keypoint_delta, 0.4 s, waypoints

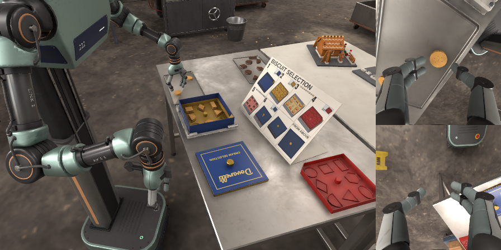R -106 637 429, 0 100 0, 18 0 98, 50, tips 0 -34 145, 12 33 146, -12 33 146. L -90 769 1233, 0 100 0, -78 0 -63, 49, tips 0 34 146, 12 -33 147, -12 -32 147. Base. Camera 822, -2 65 76, 100 4 0

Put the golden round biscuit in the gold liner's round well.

R500500500501500505499500496t500500500i500500500m500500500 L500533498496500497503500503t500500500i500500500m500500500 B500500500
